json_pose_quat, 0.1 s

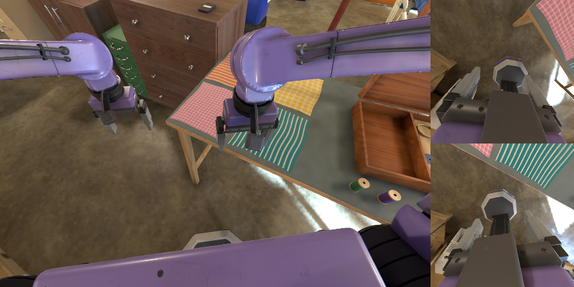R 345 -101 223, 0 0 -100, 0 -100 0, 94. L 469 196 172, 0 0 -100, 0 -100 0, 94. Base. Camera 120 -8 582, 53 -7 -84, -12 -99 0
{"right": {"position": [0.345, -0.101, 0.223], "rotation": [0.000, -1.000, 0.000, 0.000], "gripper": 0.094}, "left": {"position": [0.469, 0.196, 0.172], "rotation": [0.000, -1.000, 0.000, 0.001], "gripper": 0.094}, "base": [0.000, 0.000, 0.000]}

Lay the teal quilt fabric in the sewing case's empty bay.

{"right": {"position": [0.344, -0.101, 0.224], "rotation": [0.000, -1.000, 0.000, -0.001]}, "left": {"position": [0.468, 0.195, 0.173], "rotation": [0.000, -1.000, 0.000, 0.000]}, "base": [0.019, -0.001, -0.127]}
